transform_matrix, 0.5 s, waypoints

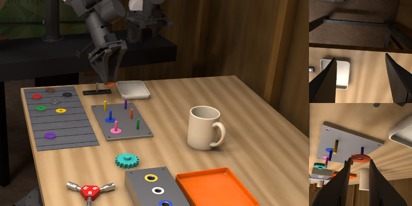R 481 11 894, 64 14 -76, -21 98 0, 28. L 308 207 963, 0 1 -100, -1 100 1, 75. Camera 1799 -567 1493, -79 44 -42, 46 89 7
right matrix: -0.738 -0.211 0.641 0.481 -0.160 0.978 0.137 0.011 -0.656 -0.001 -0.755 0.894; gripper: 0.028
left matrix: -1.000 -0.007 0.005 0.308 -0.007 1.000 0.006 0.207 -0.005 0.006 -1.000 0.963; gripper: 0.075

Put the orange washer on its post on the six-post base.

right matrix: -0.607 -0.456 0.651 0.596 -0.327 0.890 0.319 0.024 -0.724 -0.019 -0.689 0.890; gripper: 0.025
left matrix: -1.000 -0.008 0.006 0.308 -0.008 1.000 0.006 0.207 -0.006 0.006 -1.000 0.963
